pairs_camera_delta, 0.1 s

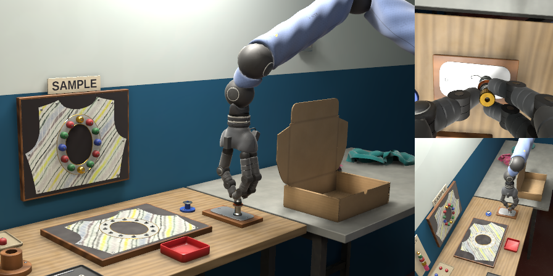R 79 142 1612, -2 98 19, 70 15 -69, 5, tips 0 -15 176, 15 14 178, -15 10 177. Camera 526, 2 -98 -19

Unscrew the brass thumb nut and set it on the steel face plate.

position x=+1 y=-2 z=-1 rotation rx=+0.4 ry=-25.1 rz=-4.9 grip=-5 thumb thumb_x=+0 thumb_y=+13 thumb_z=-5 index index_x=+0 index_y=-10 index_z=-4 middle middle_x=+0 middle_y=-6 middle_z=-3
